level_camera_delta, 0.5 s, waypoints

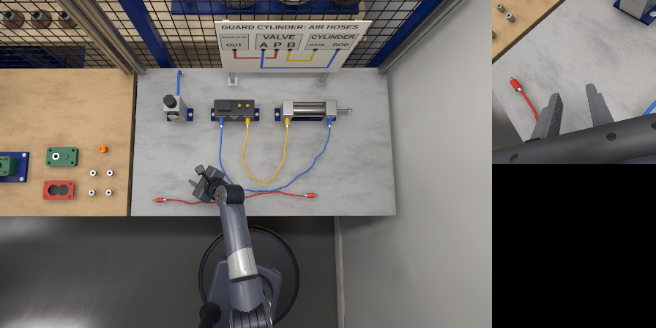R -179 1014 91, -58 75 32, 49 1 87, 33. Base. Camera 1125, 0 99 13, 100 0 0

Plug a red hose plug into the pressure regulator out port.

R424516435500450501500 B500500500
